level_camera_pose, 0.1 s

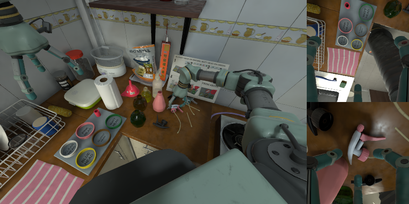R 147 600 511, -15 99 -6, 18 -4 -98, 67, tips 0 -42 146, 36 21 147, -36 21 146. L -324 229 305, 0 100 0, 92 0 39, 142, tips 0 82 147, 71 -41 147, -71 -41 147. Base. Head -23 49. Camera 671, 0 75 66, 100 0 0
R537650378485599494518496402067t500500500i500500500m500500500 L419557326500600500592500539142t500500500i500500500m500500500 B500500500 E500500

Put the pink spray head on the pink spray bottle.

R535659377485599494519497402068
